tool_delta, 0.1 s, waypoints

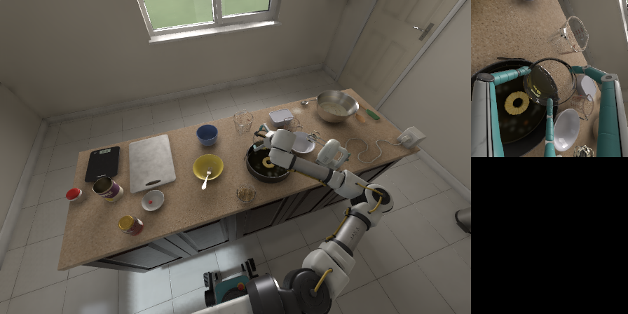R 142 768 645, -15 75 64, 76 -33 56, 95, tips 0 -53 199, 47 28 199, -46 27 199. Base. Head -15 55. Camera 1820, 0 82 57, 100 0 0

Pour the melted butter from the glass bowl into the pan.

R498499493488521499485t500519498i473485496m527486496 B500500500 E498500
